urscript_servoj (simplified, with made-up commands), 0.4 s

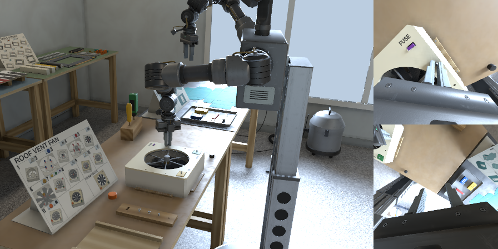R joints 144 46 -125 129 -74 32 -51, 401 -324 456, 0 0 -100, 61 -79 0, 48. L joints 82 -2 -114 91 -66 -8 -57, 439 6 107, 0 0 -100, -86 -50 0, 8. Torso joints 928. Base. Camera 120 1633 878, 13 -92 -38, -99 -15 3
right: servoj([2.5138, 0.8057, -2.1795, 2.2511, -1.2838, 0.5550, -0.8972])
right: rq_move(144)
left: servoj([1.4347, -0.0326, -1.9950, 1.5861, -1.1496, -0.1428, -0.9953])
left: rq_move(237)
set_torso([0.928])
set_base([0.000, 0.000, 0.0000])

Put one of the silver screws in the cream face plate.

left: servoj([1.4344, -0.0328, -1.9950, 1.5848, -1.1492, -0.1427, -0.9960])
left: rq_move(209)
set_base([0.000, 0.000, 0.0001])
